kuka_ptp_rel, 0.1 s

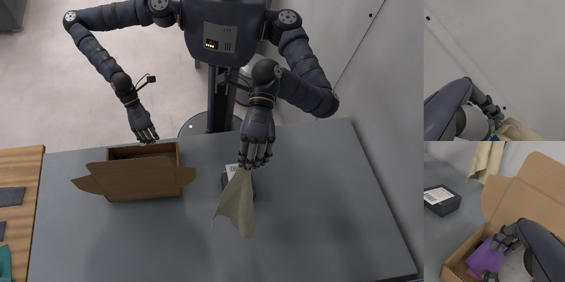R joints 64 74 -80 127 64 -34 33, 451 -180 192, 2 30 -95, 85 50 18, 36, tips 15 22 124, 21 72 125, 4 72 125, -13 73 122, -28 75 109. L joints 84 30 -45 98 29 -86 43, 673 159 538, 57 0 -82, -82 -1 -57, 0, tips 11 -41 124, 21 -46 124, 5 -53 125, -12 -47 122, -28 -49 109. Torso joints 799. Base. Camera 1000 132 1196, -49 -8 -87, -20 98 3

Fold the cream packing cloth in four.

R: GRIP(35.8)
